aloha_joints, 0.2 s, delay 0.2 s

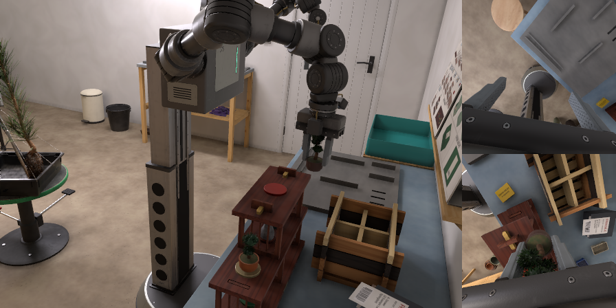R joints 125 39 -131 96 -70 25 -117, 544 -362 338, 0 0 -100, 98 -19 0, 43. L joints 148 55 -123 135 -80 34 -166, 362 358 425, 0 0 -100, 50 -87 0, 110. Torso joints 882. Base. Camera 682 -1277 732, -35 85 -40, 92 39 4
[2.589, 0.953, -2.147, 2.359, -1.398, 0.592, -2.899, 1.00, 2.175, 0.674, -2.280, 1.679, -1.219, 0.428, -2.040, 0.39, 0.882, 0.000, 0.000, 0.000]

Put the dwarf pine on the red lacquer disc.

[2.591, 0.959, -2.148, 2.362, -1.401, 0.591, -2.901, 1.00, 2.176, 0.669, -2.278, 1.679, -1.221, 0.429, -2.036, 0.30, 0.882, 0.000, 0.000, -0.140]
